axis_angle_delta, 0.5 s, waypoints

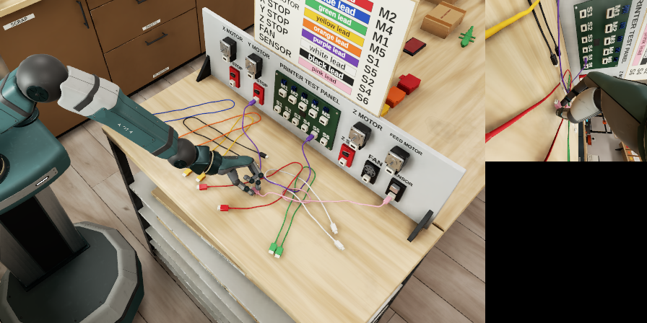R 540 521 18, 63 8 -77, 12 97 19, 0, tips 15 36 124, 16 58 126, 6 44 74. Base. Camera 1023 33 1009, -45 42 -78, 69 73 -1

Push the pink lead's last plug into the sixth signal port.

position: 0.0 0.2 -0.3; rotation: -0.84 0.17 -0.51 0.1; gripper: 0.0; thumb: 0.0 0.0 0.0; index: 0.0 0.0 0.0; middle: 0.0 0.0 0.0
base: 0.0 0.0 0.0
